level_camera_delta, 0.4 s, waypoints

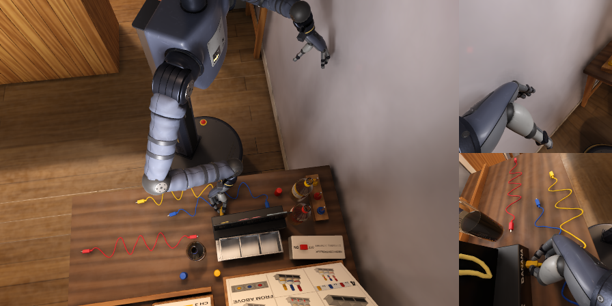R -10 1307 228, 25 64 -73, -87 48 13, 0, tips 13 37 123, 16 59 126, 7 45 62, -10 43 56, -22 42 50. L 349 1053 794, -11 98 -18, -98 -7 19, 96, tips 15 12 123, 21 -106 124, 4 -106 125, -13 -107 122, -28 -104 102. Base. Camera 1350, 2 94 35, 100 -2 0

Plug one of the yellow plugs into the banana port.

R502500492499500499500t506523490i505468485m500500500r500500500l500500500 L501500498 B500500500
